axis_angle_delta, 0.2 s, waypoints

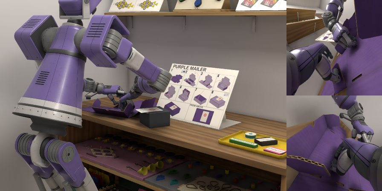R 505 36 -4, 9 2 -100, 13 99 3, 1, tips 18 35 104, 19 59 105, 7 44 71, -10 41 63. L 591 119 41, 50 -47 -73, -1 84 -54, 26, tips 16 -18 107, 16 -75 107, 7 -43 74, -10 -41 66. Base. Camera -1252 -1174 524, 83 52 -19, 53 -85 0

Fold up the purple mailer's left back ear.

right position: -0.2 -0.3 -0.9; rotation: -0.85 0.47 0.24 0.7; gripper: 0.4; thumb: 0.0 -0.1 0.2; index: -0.1 0.2 0.2; middle: 0.0 0.0 0.1; ring: 0.0 0.0 0.1
left position: 0.1 -1.0 -1.8; rotation: 0.90 0.39 -0.20 9.8; gripper: 2.6; thumb: -0.1 -0.1 0.0; index: 0.0 0.0 0.0; middle: 0.0 0.0 0.0; ring: 0.0 0.0 0.0
base: 0.0 0.0 0.0
